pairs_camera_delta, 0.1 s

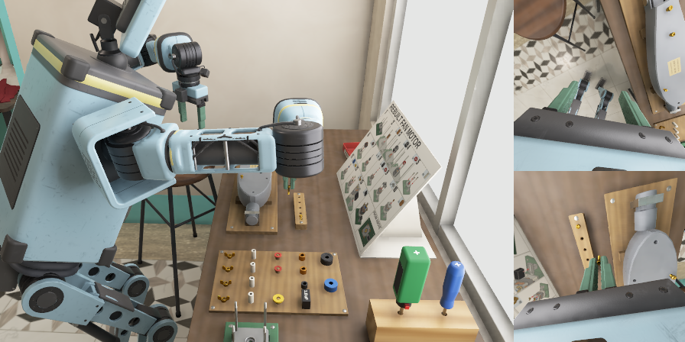R 91 37 1213, -1 88 48, -100 0 -1, 8. L -202 -156 1349, 0 87 50, 75 33 -58, 75. Base. Camera 716, 0 -87 -49

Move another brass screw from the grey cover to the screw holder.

R: position x=+21 y=+30 z=-9 rotation rx=+0.0 ry=+1.5 rz=+0.9 grip=-8 | L: position x=+0 y=+0 z=+0 | base forward=+0 left=+0 turn_left=+0.0
